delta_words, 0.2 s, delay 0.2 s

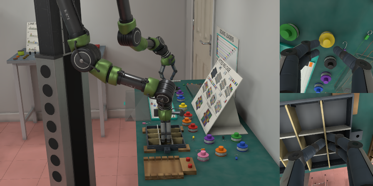R 92 690 1438, 2 100 -9, 1 -9 -100, 2, tips 0 -10 145, 12 8 147, -12 9 146. L 160 654 2238, 0 100 0, 96 0 28, 28, tips 0 23 146, 12 -22 147, -12 -22 147. Base. Camera 721, -1 32 95, 100 3 0

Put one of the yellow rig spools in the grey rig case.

R right 0 open 10t500495501i500506500m500505500 L right 0 close 1t500500500i500500500m500500500 B500500500
